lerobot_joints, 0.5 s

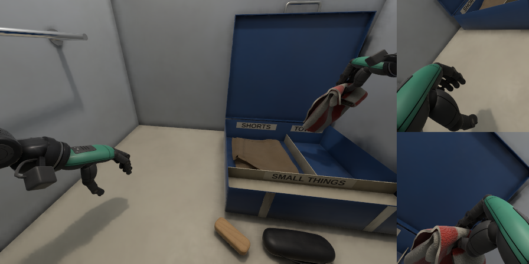R joints 82 47 -14 67 48 -62 -5, 732 -492 324, 53 -4 -85, 85 -6 53, 6, tips 8 29 124, 22 48 125, 4 51 128, -13 49 123, -28 87 110. L joints 32 41 4 129 62 -92 -2, 492 227 133, 11 -6 -99, -82 56 -13, 62, tips 15 -8 124, 21 -85 126, 4 -86 125, -13 -86 122, -28 -88 109. Torso joints 144. Base. Head 0 15. Camera 213 0 444, 86 0 -50, 0 -100 0
{"right_j1.pos": 82.3, "right_j2.pos": 46.9, "right_j3.pos": -14.4, "right_j4.pos": 67.1, "right_j5.pos": 47.6, "right_j6.pos": -62.1, "right_j7.pos": -4.6, "right_grip.pos": 6, "right_thumb_x.pos": 7.7, "right_thumb_y.pos": 29.0, "right_thumb_z.pos": 123.6, "right_index_x.pos": 21.6, "right_index_y.pos": 47.7, "right_index_z.pos": 124.8, "right_middle_x.pos": 4.0, "right_middle_y.pos": 51.5, "right_middle_z.pos": 127.8, "right_ring_x.pos": -13.1, "right_ring_y.pos": 49.3, "right_ring_z.pos": 123.1, "right_little_x.pos": -27.9, "right_little_y.pos": 87.0, "right_little_z.pos": 109.9, "left_j1.pos": 32.2, "left_j2.pos": 41.1, "left_j3.pos": 4.4, "left_j4.pos": 128.8, "left_j5.pos": 61.6, "left_j6.pos": -91.6, "left_j7.pos": -2.3, "left_grip.pos": 65, "left_thumb_x.pos": 15.1, "left_thumb_y.pos": -8.1, "left_thumb_z.pos": 124.3, "left_index_x.pos": 21.0, "left_index_y.pos": -85.4, "left_index_z.pos": 125.5, "left_middle_x.pos": 4.0, "left_middle_y.pos": -85.6, "left_middle_z.pos": 124.9, "left_ring_x.pos": -12.6, "left_ring_y.pos": -85.9, "left_ring_z.pos": 121.8, "left_little_x.pos": -27.7, "left_little_y.pos": -87.8, "left_little_z.pos": 109.5, "t1.pos": 143.9, "forward.pos": 0.0, "left.pos": 0.0, "turn_left.pos": 0.0, "pan.pos": 0.0, "tilt.pos": 15.0}

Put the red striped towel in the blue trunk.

{"right_j1.pos": 82.3, "right_j2.pos": 46.9, "right_j3.pos": -14.4, "right_j4.pos": 67.1, "right_j5.pos": 47.6, "right_j6.pos": -62.1, "right_j7.pos": -4.5, "right_grip.pos": 0, "right_thumb_x.pos": 19.2, "right_thumb_y.pos": 64.8, "right_thumb_z.pos": 108.5, "right_index_x.pos": 18.5, "right_index_y.pos": 28.8, "right_index_z.pos": 115.1, "right_middle_x.pos": 5.1, "right_middle_y.pos": 36.8, "right_middle_z.pos": 119.8, "right_ring_x.pos": -12.6, "right_ring_y.pos": 46.9, "right_ring_z.pos": 122.0, "right_little_x.pos": -27.7, "right_little_y.pos": 87.7, "right_little_z.pos": 110.0, "left_j1.pos": 32.2, "left_j2.pos": 41.1, "left_j3.pos": 4.4, "left_j4.pos": 128.8, "left_j5.pos": 61.6, "left_j6.pos": -91.6, "left_j7.pos": -2.3, "left_grip.pos": 65, "left_thumb_x.pos": 15.0, "left_thumb_y.pos": -7.4, "left_thumb_z.pos": 124.1, "left_index_x.pos": 21.4, "left_index_y.pos": -85.9, "left_index_z.pos": 125.4, "left_middle_x.pos": 4.5, "left_middle_y.pos": -85.5, "left_middle_z.pos": 124.6, "left_ring_x.pos": -12.4, "left_ring_y.pos": -85.2, "left_ring_z.pos": 121.7, "left_little_x.pos": -27.4, "left_little_y.pos": -87.9, "left_little_z.pos": 109.1, "t1.pos": 144.0, "forward.pos": -0.2, "left.pos": 0.1, "turn_left.pos": 0.0, "pan.pos": 0.0, "tilt.pos": 15.0}
